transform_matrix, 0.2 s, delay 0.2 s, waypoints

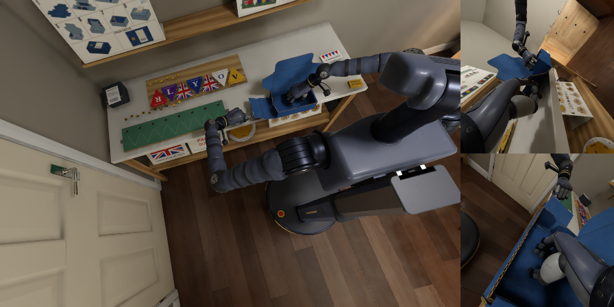R 470 -3 768, 0 1 -100, -1 100 1, 30, tips 15 25 124, 21 70 126, 4 69 125, -13 70 121, -27 72 109. L 458 303 771, 38 -41 -83, -1 89 -45, 0, tips 33 -78 94, 29 -109 121, 5 -40 64, -10 -37 59, -22 -38 54. Base. Camera -86 407 1806, 33 2 -94, -24 -97 -10
right matrix: -1.000 -0.013 0.005 0.470 -0.013 1.000 0.006 -0.003 -0.005 0.006 -1.000 0.768; gripper: 0.030; thumb: 0.015 0.025 0.124; index: 0.021 0.070 0.126; middle: 0.004 0.069 0.125; ring: -0.013 0.070 0.121; little: -0.027 0.072 0.109
left matrix: -0.927 -0.008 0.376 0.458 -0.176 0.893 -0.414 0.303 -0.332 -0.449 -0.829 0.771; gripper: 0.000; thumb: 0.033 -0.078 0.094; index: 0.029 -0.109 0.121; middle: 0.005 -0.040 0.064; ring: -0.010 -0.037 0.059; little: -0.022 -0.038 0.054
base: 0.000 0.000 0.000

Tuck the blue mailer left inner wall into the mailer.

right matrix: -1.000 -0.014 0.003 0.470 -0.014 1.000 -0.002 -0.007 -0.003 -0.002 -1.000 0.760; gripper: 0.033; thumb: 0.016 0.021 0.125; index: 0.021 0.070 0.125
left matrix: -0.960 -0.051 0.275 0.468 -0.172 0.882 -0.438 0.286 -0.220 -0.468 -0.856 0.793; thumb: 0.033 -0.079 0.094; index: 0.028 -0.110 0.121; little: -0.022 -0.037 0.055
